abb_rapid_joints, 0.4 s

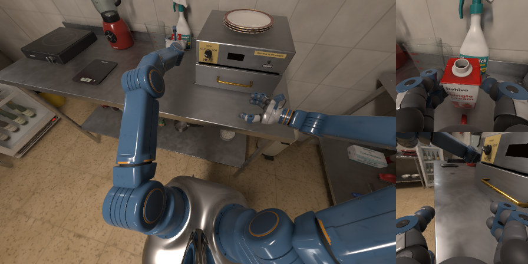R joints 39 25 26 122 69 53 -53, 457 -98 88, 33 92 -21, 94 -34 0, 85, tips 0 -55 116, 15 53 117, -15 53 117. L joints 7 59 -1 48 46 -20 29, 836 346 114, 93 33 -18, 33 -94 0, 47, tips 0 36 116, 15 -35 117, -16 -32 117. Torso joints 75. Camera 47 17 495, 51 13 -85, 25 -97 0
T_ROB_R: MoveAbsJ [39.1,24.7,26.3,121.7,68.7,53.0,-53.4], vmax, fine, tool0;
T_ROB_R: g_MoveTo 85.3;
T_ROB_R: Set_thumb [0.0,-54.8,116.1];
T_ROB_R: Set_index [15.4,53.0,117.2];
T_ROB_R: Set_middle [-15.2,53.1,117.2];
T_ROB_L: MoveAbsJ [7.1,59.4,-0.6,48.5,46.0,-20.1,28.6], vmax, fine, tool0;
T_ROB_L: g_MoveTo 46.8;
T_ROB_L: Set_thumb [0.0,36.3,115.8];
T_ROB_L: Set_index [14.9,-34.6,117.1];
T_ROB_L: Set_middle [-15.9,-31.6,116.8];
Set_torso [75.1];

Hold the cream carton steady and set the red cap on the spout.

T_ROB_R: MoveAbsJ [39.1,24.6,26.3,121.7,68.7,53.0,-53.4], vmax, fine, tool0;
T_ROB_R: g_MoveTo 85.9;
T_ROB_R: Set_thumb [0.0,-55.9,115.9];
T_ROB_R: Set_index [15.4,53.4,117.1];
T_ROB_R: Set_middle [-15.2,53.5,117.2];
T_ROB_L: MoveAbsJ [6.3,55.4,-1.5,55.2,46.6,-21.0,29.3], vmax, fine, tool0;
T_ROB_L: g_MoveTo 32.2;
T_ROB_L: Set_thumb [0.0,27.5,113.3];
T_ROB_L: Set_index [13.7,-24.5,114.1];
T_ROB_L: Set_middle [-14.9,-28.2,116.3];
